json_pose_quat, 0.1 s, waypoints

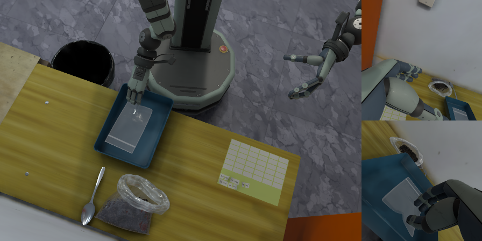R 480 -199 756, 30 -9 -95, 91 -25 32, 18, tips 13 24 105, 17 55 106, 3 55 106, -10 55 102. L 504 203 1039, 9 -94 -32, -99 -12 8, 81, tips 13 10 103, 18 -89 104, 3 -89 105, -11 -90 102. Camera 890 -102 1715, -34 5 -94, -5 100 7
{"right": {"position": [0.480, -0.199, 0.756], "rotation": [0.129, 0.785, 0.598, 0.096], "gripper": 0.018, "thumb": [0.013, 0.024, 0.105], "index": [0.017, 0.055, 0.106], "middle": [0.003, 0.055, 0.106], "ring": [-0.010, 0.055, 0.102]}, "left": {"position": [0.504, 0.203, 1.039], "rotation": [0.409, 0.623, -0.523, 0.414], "gripper": 0.081, "thumb": [0.013, 0.010, 0.103], "index": [0.018, -0.089, 0.104], "middle": [0.003, -0.089, 0.105], "ring": [-0.011, -0.090, 0.102]}}

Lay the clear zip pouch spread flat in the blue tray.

{"right": {"position": [0.481, -0.198, 0.759], "rotation": [0.120, 0.783, 0.603, 0.093]}, "left": {"position": [0.505, 0.203, 1.039]}}
